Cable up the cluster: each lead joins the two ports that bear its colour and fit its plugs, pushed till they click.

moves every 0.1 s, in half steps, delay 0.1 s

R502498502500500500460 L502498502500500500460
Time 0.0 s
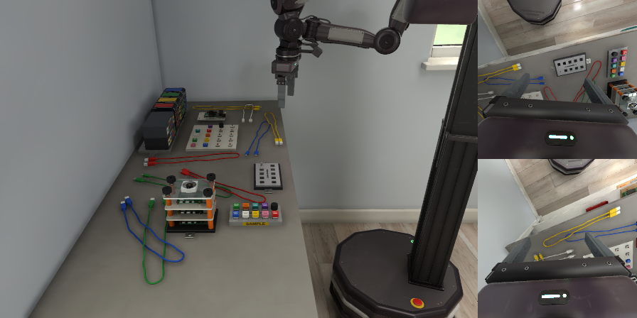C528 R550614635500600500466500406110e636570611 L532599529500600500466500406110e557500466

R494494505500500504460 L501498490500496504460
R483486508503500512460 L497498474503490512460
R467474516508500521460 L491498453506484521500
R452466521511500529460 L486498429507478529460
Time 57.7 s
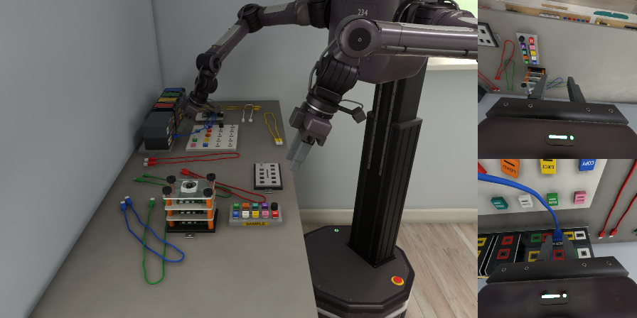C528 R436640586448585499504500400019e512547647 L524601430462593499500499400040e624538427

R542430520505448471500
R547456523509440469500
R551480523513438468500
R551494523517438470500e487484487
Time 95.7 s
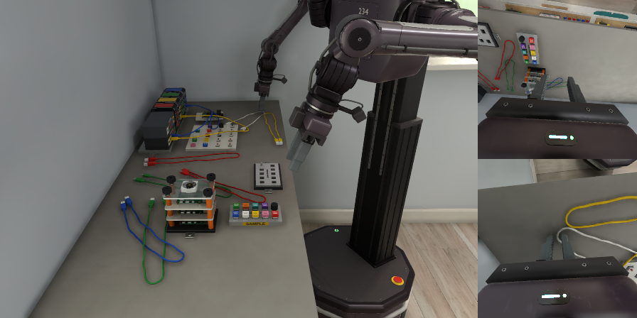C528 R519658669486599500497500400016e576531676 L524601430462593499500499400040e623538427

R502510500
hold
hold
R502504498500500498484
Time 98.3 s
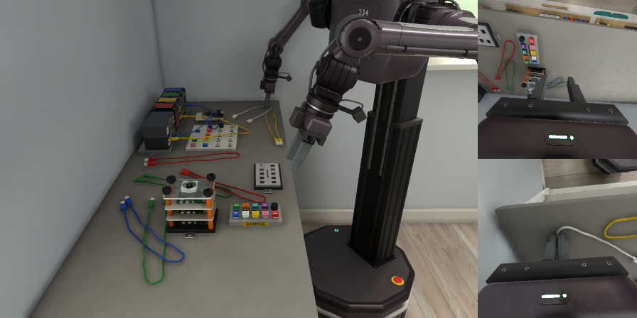C528 R527660687486599501497500400003e580530676 L524601430462593499500499400040e623539427

hold
hold
hold
R502496498
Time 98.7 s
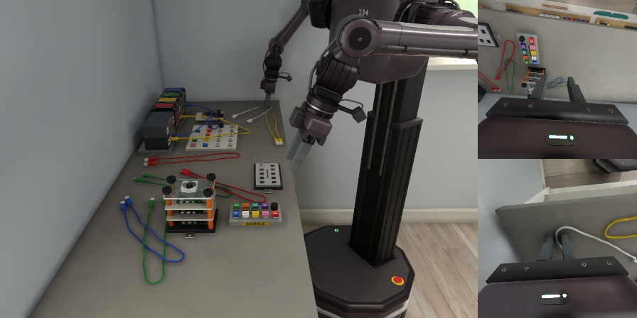C528 R527660687486599501497500400016e580530676 L524601430462593499500499400040e623539427

R504480498
R506462497500498500500
R500442482498486504500
R492434461499472508511e537460486
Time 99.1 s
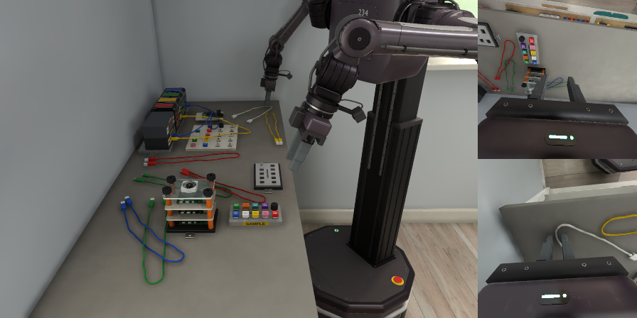C528 R527654686486599500499500400016e584525674 L524601430462593499500499400040e623539427

R477448434499456512500
R463468416498444516500
R455480404494442517500
R455484404494442517500
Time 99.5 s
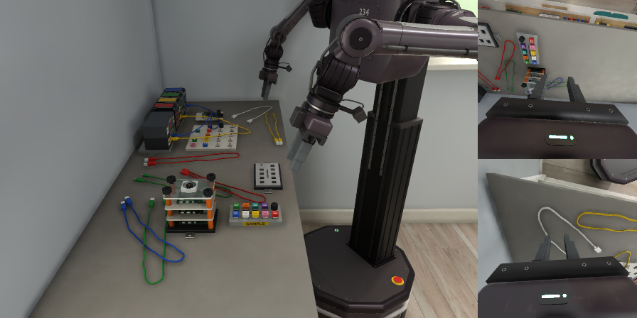C528 R522645673478597494529500404027e587521673 L524601430462593499500499400040e623538427

R455484404492442515500
R460488406489444513500e467512508
R465506417491452511500e457524511
R471522433491462509500e449528512
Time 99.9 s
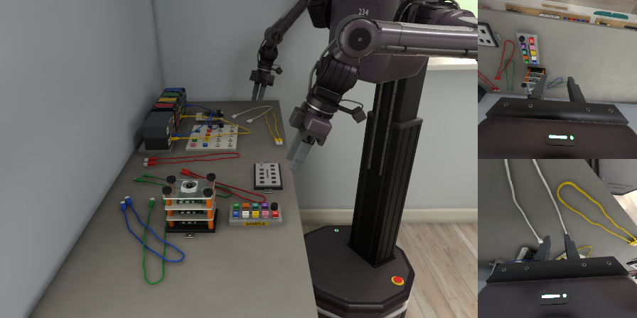C528 R511642649474593475570500429027e579522674 L524601430462593499500499400040e623538427

R484532464494478505500e457526509
R495532489
R502520500
hold
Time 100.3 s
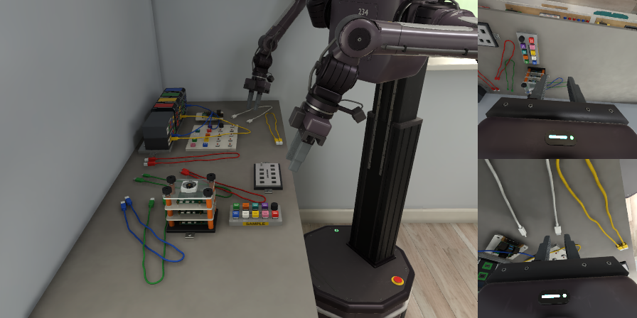C528 R507648642475592468580500440027e572526676 L524601430462593499500499400040e623538427

hold
hold
R497510494500498500500
R495522490
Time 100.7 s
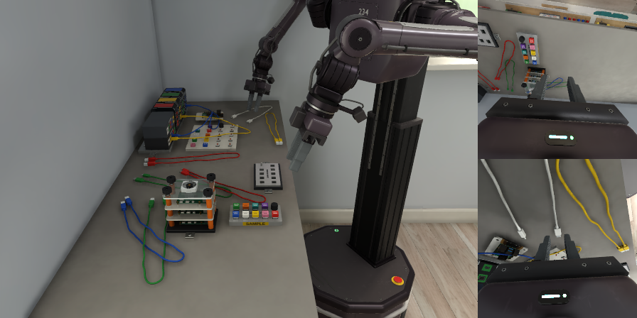C528 R508649642475592468579500439027e572527676 L524601430462593499500499400040e624538427

R493530489498496500500
R493534489
R495530489
R495524490
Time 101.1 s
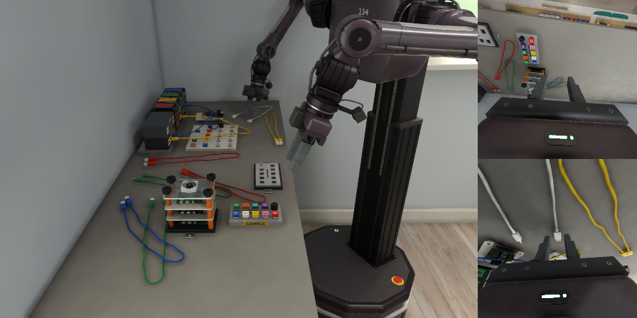C528 R506656640476591467581500441027e565530676 L524601430462593499500499400040e623538427

R499516494500498500500
R502508498
R502504500
hold
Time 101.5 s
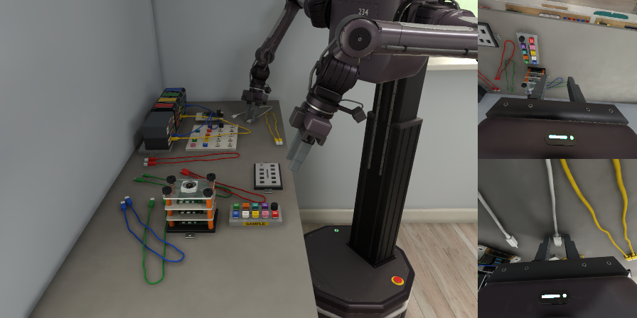C528 R505660639476591466581500442027e561533676 L524601430462593499500499400040e624538427

hold
R502502500500500500473
hold
hold
hold
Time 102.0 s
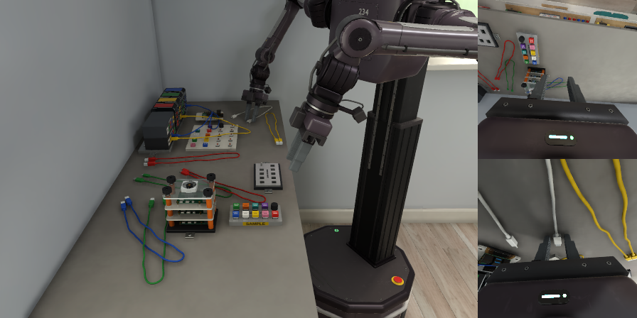C528 R505660639476591467581500442017e561533676 L524601430462593499500499400040e623538427

hold
hold
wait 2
R502482498
R501458492
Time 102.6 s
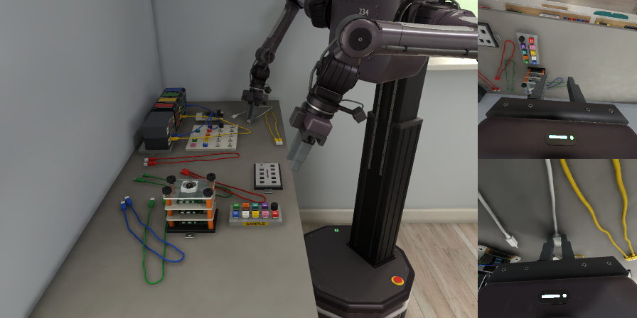C528 R505659639476591467581500442014e561533676 L524601430462593499500499400040e623538427

R499438470500500496500
R496426442499498492500e524486501
R494422424497496492500e514494500
R491424415497496490500e496504500
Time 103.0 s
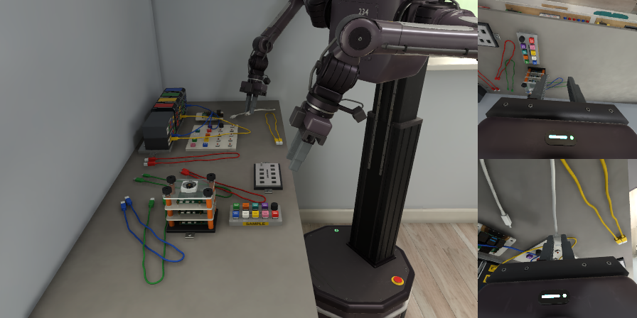C528 R503643627480592465582496443014e568529676 L524601430462593499500499400040e624538427

R490428411497496490500
R490430409497498490500
R492438406
R493444400500500496500
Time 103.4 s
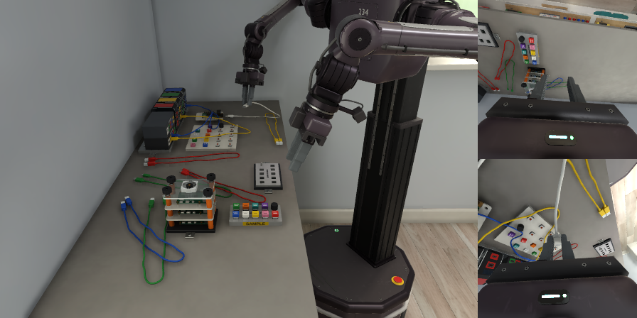C528 R501629610487592464582490444014e564530676 L524601430462593499500499400040e623538427

R493454394500502498500
R492462392498506500500
R494472390498508504500
R496480388501510506500
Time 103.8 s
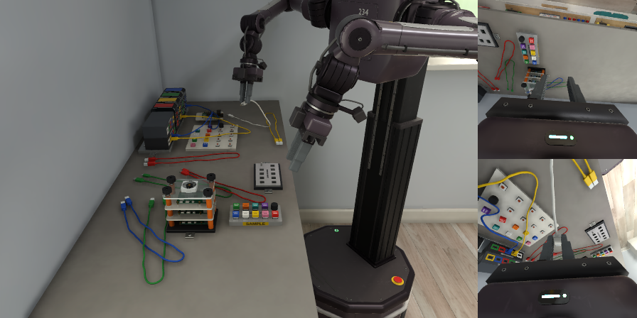C528 R499620583485592464580490441014e544537671 L524601430462593499500499400040e624538427

R496484386501510508500
R494486386501512508500
R496488386503512508500e378532395
R496488386503512510500e386520376
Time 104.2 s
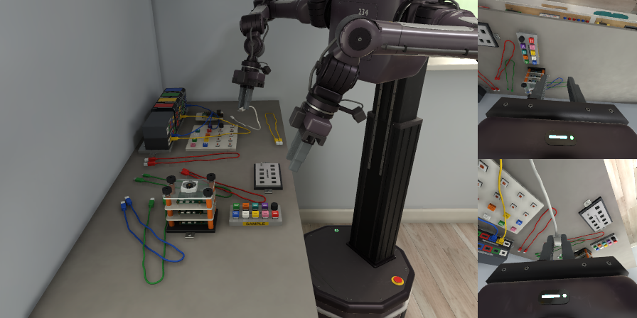C528 R497617561478592467576494435014e524544660 L524601430462593499500499400040e624538427

R496486386503510510500
R498486386501510508500e422500358
R500486385501512508500e437468350
R496488388503512508500e455438344
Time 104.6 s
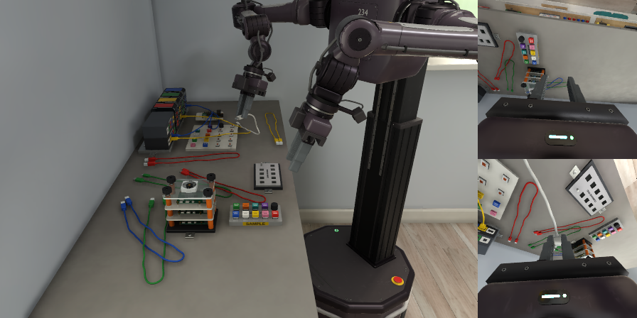C528 R496614532468591472569502428014e499544623 L524601430462593499500499400040e624538427

R481494395503518508500e476464356
R462504414503524508500
R445522474502530504500
R428536538500532500500
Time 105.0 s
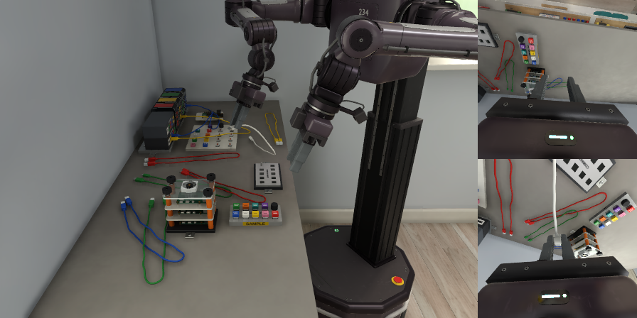C528 R489615514460589479558507419014e496539600 L524601430462593500500499400040e624538427

R426540576496530498500
R431540590496528496500e503514566
R435540589498526496500
R437538585498524498500
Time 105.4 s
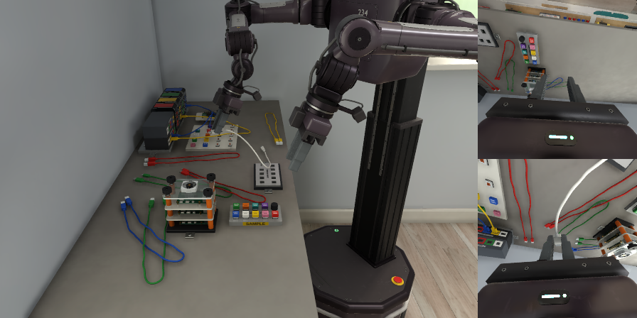C528 R473624530458590487538505408014e497542609 L524601431462593499500499400040e624538427

R437538585498526498500
R435538588498526498500
R435538588498526498500e512508539
R435538588498526498500
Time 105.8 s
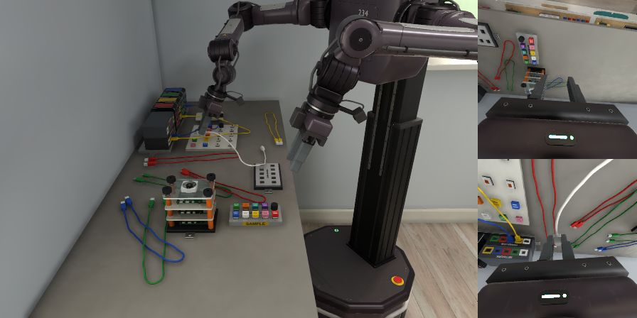C528 R456634551458591495516502401014e500546624 L524601430462593500500499400040e624538427

R435538588498524498500
R436540581496524498500
R439550565496520500500
R442558544498512500500e496522480
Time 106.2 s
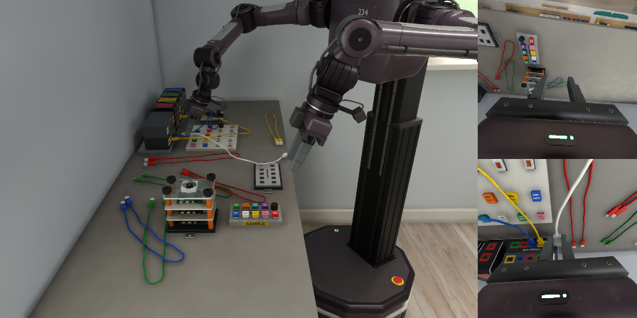C528 R442644569459591501499500400014e502550630 L524601430462593499500499400040e624538427

R456550523e490518467
R472534505
R490516501500500502500
hold
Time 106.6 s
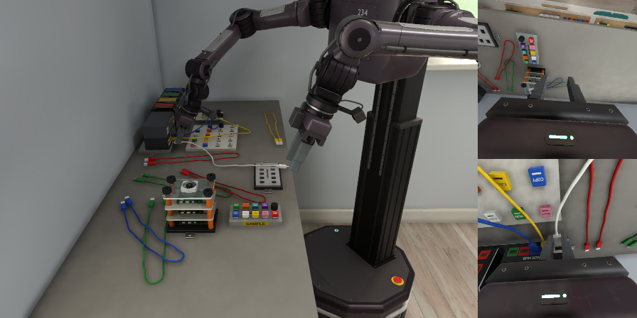C528 R435653571459591501497500400014e501553626 L524601430462593499500499400040e624538427

hold
hold
hold
R500498500
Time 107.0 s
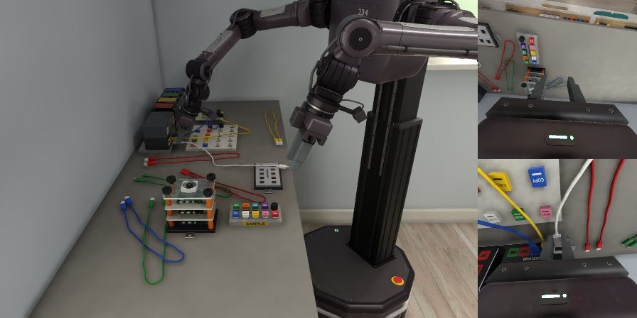C528 R435652572459591501496500400014e501553626 L524601430462593499500499400040e624538427

R498496500
R494494501
R492494501500500498500
R492496501
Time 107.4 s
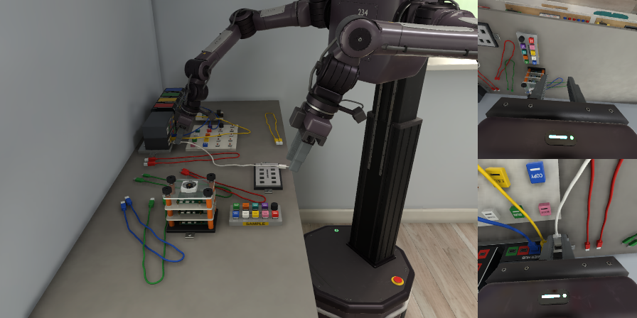C528 R433652572460591501496500400014e501553625 L524601430462593499500499400040e624538427

R492498501
R490498501
R492498501
R490500501
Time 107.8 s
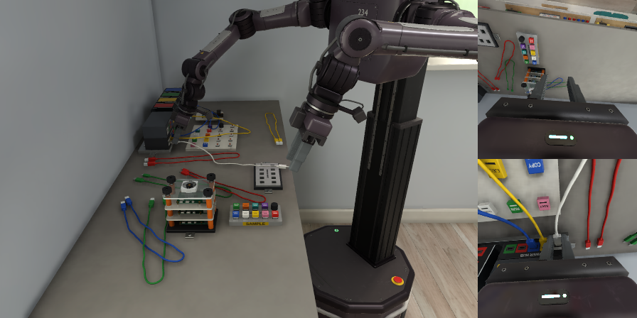C528 R432652572460592501497500400014e501553624 L524601430462593499500499400040e624538427

R486500502500500502500
R484500502
R484500502
R480500502
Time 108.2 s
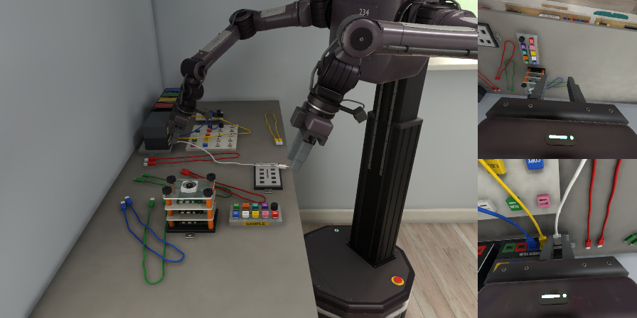C528 R431652572461592502497501400014e500553622 L524601430462593499500499400040e624538427

R478500502
R478500502
R476500503
R470500503
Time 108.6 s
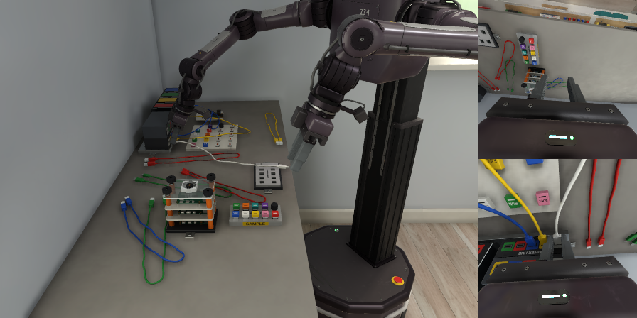C528 R430652572461592502497501400014e500554621 L525601430462592500500499400040e624538427

R466500502
R496502502498500502500
R496502502498502504500
hold
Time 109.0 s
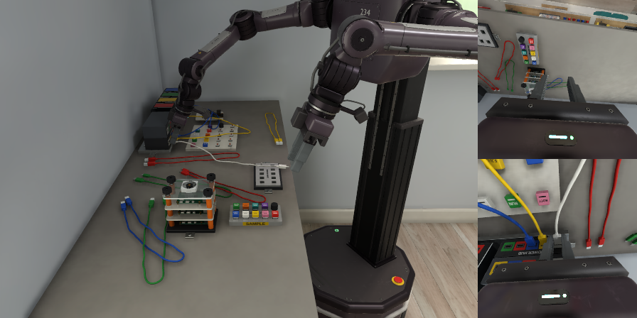C528 R430652572462592502497501400014e500554620 L524601430462593500500499400040e623538427

hold
hold
hold
R498500502498500504500
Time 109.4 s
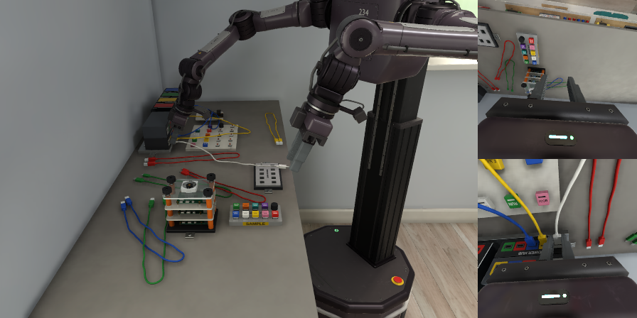C528 R430652572461592502497501400014e500554621 L524601430462593499500499400040e624538427

R502498502
R504498502
hold
hold
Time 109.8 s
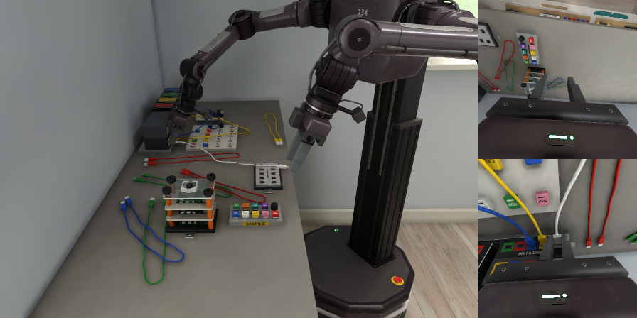C528 R430652572460592502496500400014e500554623 L524601430462593499500499400040e624538427

hold
hold
R504498502500500500510
R504498502500500500505
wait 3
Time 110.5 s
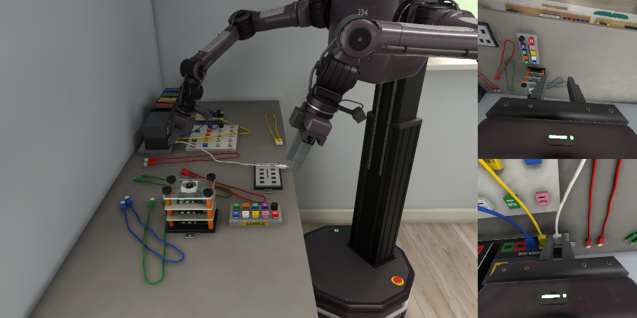C528 R430652572460591501497500400020e501554623 L524601430462593499500499400040e624538427

hold
hold
hold
hold
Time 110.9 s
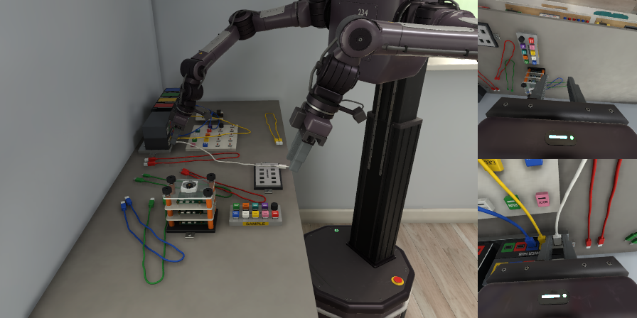C528 R430652572460591501497500400019e501554623 L524601430462593499500499400040e624538427

hold
R506488499
R514468500
R524442499500496500503
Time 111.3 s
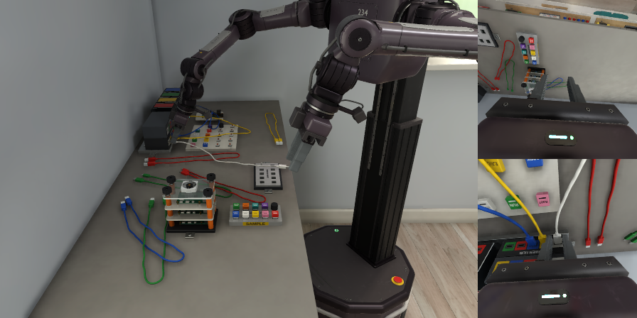C528 R431650572460591502496500400019e501553623 L524601430462593499500499400040e624538427

R530416499500488500500
R536404498500474500500e513456545
R546406497500456500500
R556426496500442500500
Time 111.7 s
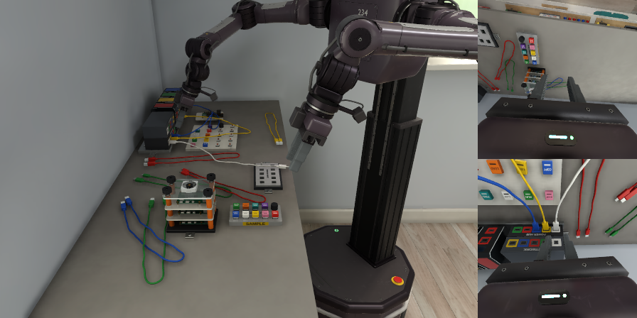C528 R439629571460591493517500401022e505544636 L524601430462593500500499400040e624538427

R564456495500432500500
R568480495500428500500
R566490493500432500500
R556494494500444500500
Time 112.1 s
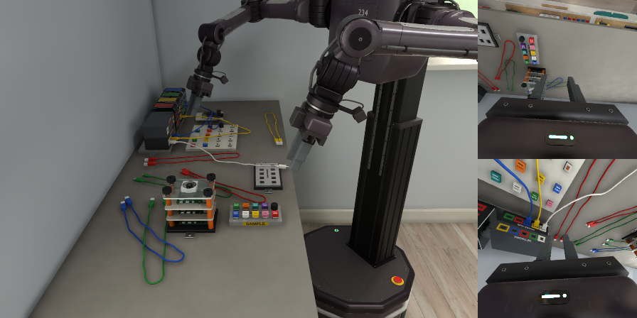C528 R451623570467591476559501419022e512542647 L524601430462593499500499400040e624538427

R542498495500460500500
R526500497500476498500
hold
R502498502500498500500
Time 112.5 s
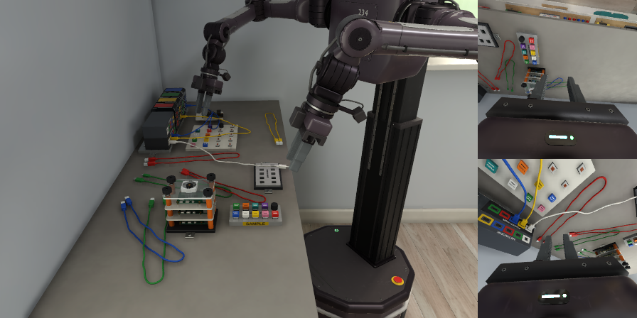C528 R459623569475591468578500437022e516542652 L524601430462593499500499400040e624538427

hold
R502498500
B502504500
B507514500
B515527500
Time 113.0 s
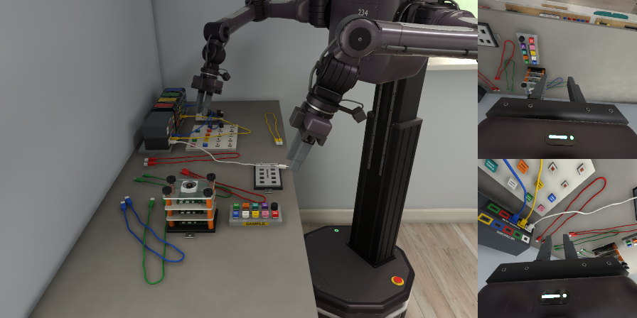C528 R459623569474591468578500438022e516542652 L524601430462593499500499400040e624538427

B522538500
B526546500
B527547500
B524542501
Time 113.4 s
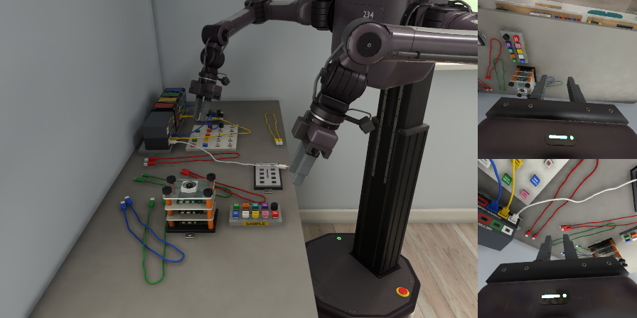C528 R458623550475591468578500438022e515542633 L523601412462593499500499400040e623539409

B518531501
B510518500
hold
hold
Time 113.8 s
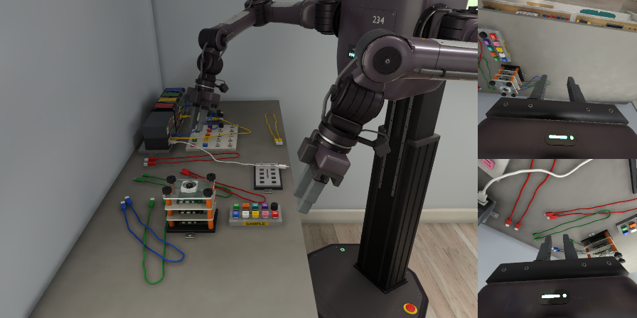C528 R458623532474592469578501438022e515542617 L523601394462593500500500400040e623538392

hold
hold
hold
hold
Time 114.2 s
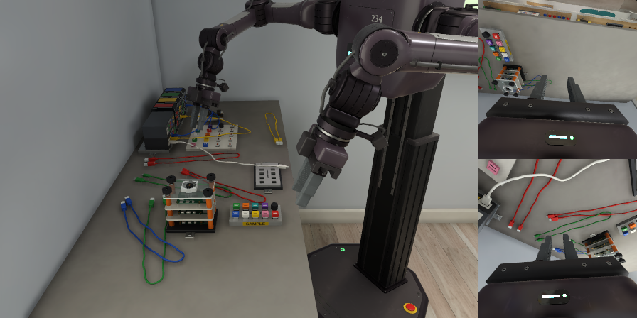C528 R458623535474591468578500438022e515542617 L523601396462593499500499400040e623538393

hold
hold
hold
hold
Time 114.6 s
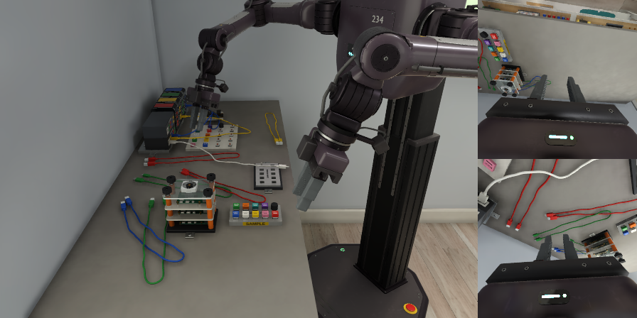C528 R458623534475591469578500438022e515542617 L523601395462593500500499400040e623538392

R516498498500486500500
R532500497500472500500
R550500497500456500500
R564498497500440500500
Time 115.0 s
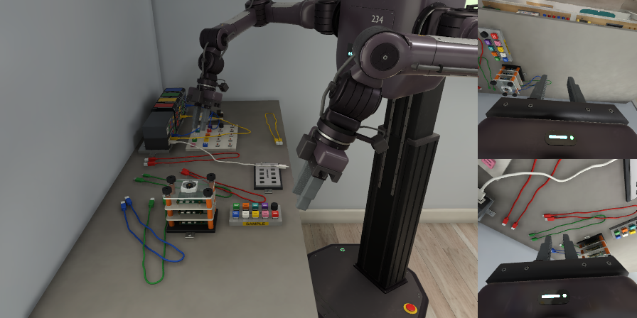C528 R462623533479591465587500450022e517542619 L523601395462593499500499400040e623538392

R572498496500432500500
R576500494500430500500
R578500494500428500500
R576500494500428500500
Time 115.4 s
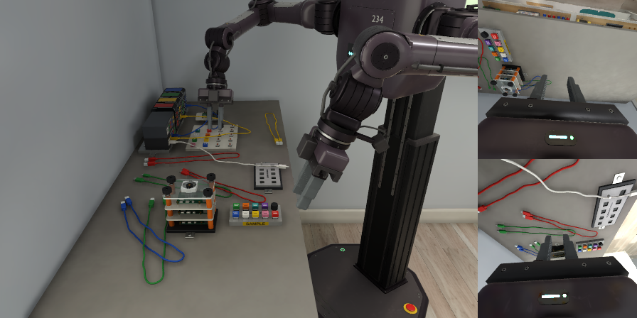C528 R476623532497591460600501493022e519542621 L523601395462593499500499400040e623538392

R576500494500428500500
R578500494500426500500e476492479
R578500494500428500500
R576500494500428500500
